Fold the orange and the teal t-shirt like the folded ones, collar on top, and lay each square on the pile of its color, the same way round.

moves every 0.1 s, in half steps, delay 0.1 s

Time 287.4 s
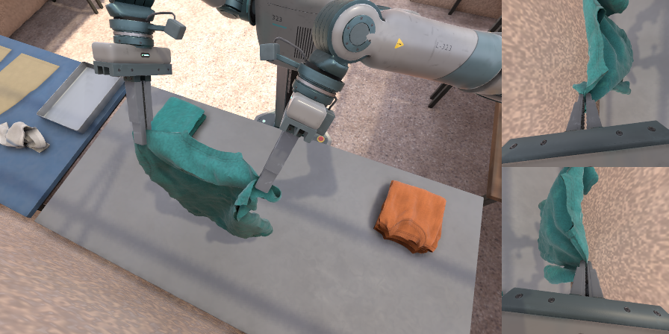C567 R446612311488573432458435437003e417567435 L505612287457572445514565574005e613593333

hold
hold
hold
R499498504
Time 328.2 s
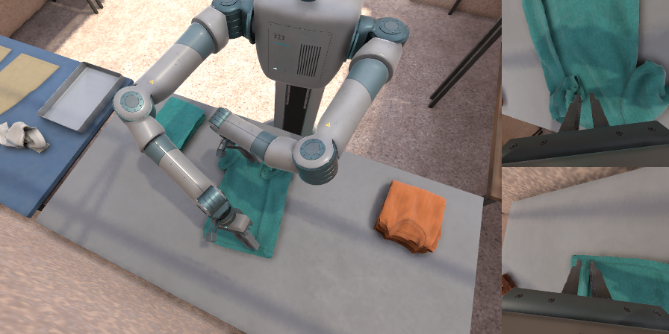C567 R494736277541583463419552527021e415647362 L497736359537592491412538529021e537648319

R489486507503500505500 L488484504
R499494504 L497492503
hold
R502498501500500500500
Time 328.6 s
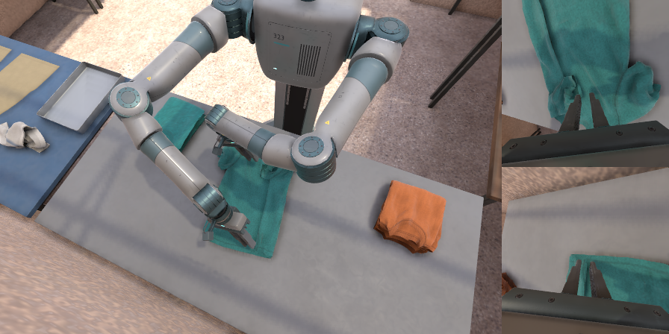C567 R492735278540584464418550528021e415645363 L495734360536593491412537529021e537647319

hold
hold
hold
hold
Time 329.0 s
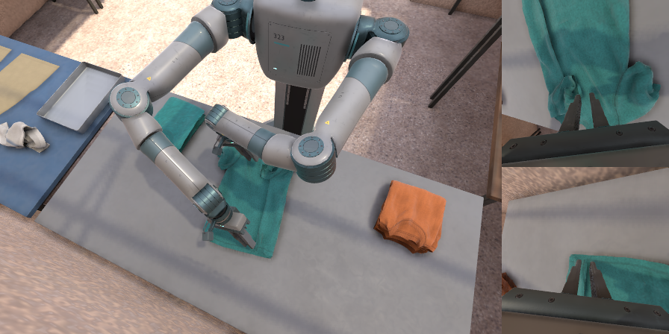C567 R492735278540584464418551527021e415646363 L495734360536593491412537529021e537647319

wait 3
L504500499
hold
hold
L502498501
hold
hold
R485484508506500508503e506478496 L485486506503500505503e500502500
